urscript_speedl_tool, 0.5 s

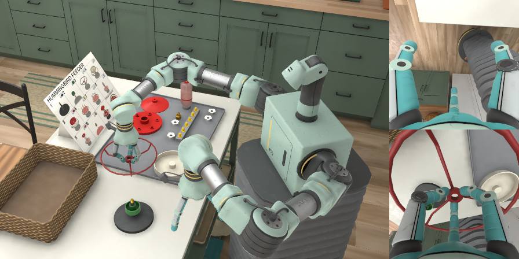R -240 1202 1318, 0 100 0, 91 0 41, 25, tips 0 -19 146, 18 10 146, -19 11 146. L 11 1038 908, 0 100 0, -28 0 96, 142, tips 0 82 147, 71 -41 147, -71 -41 147. Base. Camera 1362, 1 63 78, 100 -1 0

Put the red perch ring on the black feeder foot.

speedl(in_tool([-0.234, -0.064, 0.014, 0.00, 0.00, 0.00]), a=5) # right
rq_move(237) # right
set_thumb([0.000, 0.000, 0.000]) # right
set_index([0.000, 0.000, 0.000]) # right
set_middle([0.000, 0.000, 0.000]) # right
speedl(in_tool([0.000, -0.002, 0.000, 0.00, 0.00, 0.00]), a=5) # left
rq_move(0) # left
set_thumb([0.000, 0.000, 0.000]) # left
set_index([0.000, 0.000, 0.000]) # left
set_middle([0.000, 0.000, 0.000]) # left
set_base([0.000, 0.000, 0.000])
